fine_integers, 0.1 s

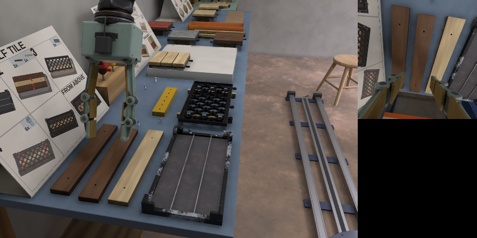R 860 191 62, -1 43 -90, -100 -2 0, 71. Camera 563 777 452, 18 -85 -50, -98 -21 -1
86020,19074,6151,-19916,19577,4569,7052

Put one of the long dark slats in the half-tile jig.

86057,18995,6177,-19886,19561,4523,7052
